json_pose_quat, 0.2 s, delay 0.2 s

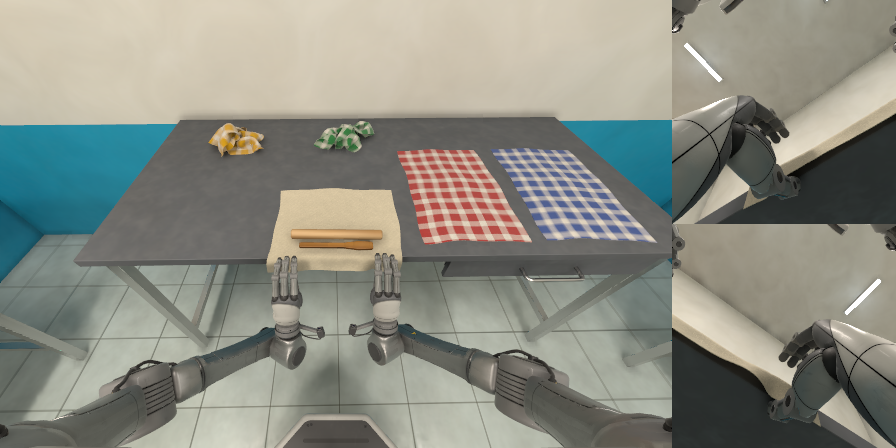R 525 -112 795, 94 1 34, -34 0 94, 59, tips 13 13 134, 25 88 135, 7 88 135, -11 90 131. L 515 111 797, 94 1 34, 34 0 -94, 60, tips 12 -13 134, 25 -89 135, 6 -89 135, -11 -89 132. Base. Head 0 48. Camera 133 0 1386, 67 0 -74, 0 -100 0
{"right": {"position": [0.525, -0.112, 0.795], "rotation": [0.576, 0.402, 0.409, 0.583], "gripper": 0.059, "thumb": [0.013, 0.013, 0.134], "index": [0.025, 0.088, 0.135], "middle": [0.007, 0.088, 0.135], "ring": [-0.011, 0.090, 0.131]}, "left": {"position": [0.515, 0.111, 0.797], "rotation": [0.582, -0.408, 0.403, -0.577], "gripper": 0.060, "thumb": [0.012, -0.013, 0.134], "index": [0.025, -0.089, 0.135], "middle": [0.006, -0.089, 0.135], "ring": [-0.011, -0.089, 0.132]}, "base": [0.000, 0.000, 0.000], "head": [0.001, 0.838]}

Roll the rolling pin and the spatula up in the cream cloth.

{"right": {"position": [0.517, -0.112, 0.801], "rotation": [0.576, 0.402, 0.408, 0.583], "index": [0.025, 0.089, 0.136], "middle": [0.007, 0.089, 0.135]}, "left": {"position": [0.510, 0.111, 0.802], "thumb": [0.012, -0.012, 0.134], "ring": [-0.011, -0.090, 0.132]}, "head": [-0.001, 0.837]}
